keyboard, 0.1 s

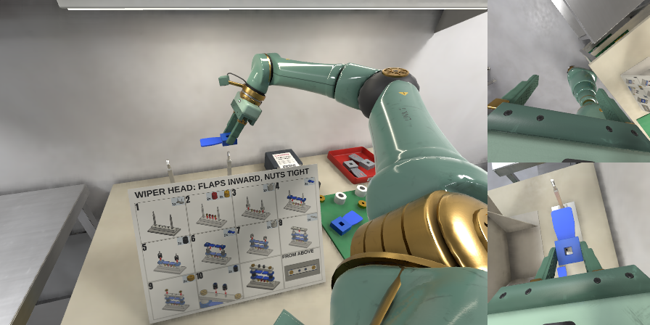R -43 312 573, -49 86 -12, -24 0 97, 43. L -483 165 -67, 0 100 0, 66 0 75, 110. Base. Head -49 35. Camera 567, 0 58 81, 100 0 0

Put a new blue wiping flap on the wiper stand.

R> a1 f3 s3 x10
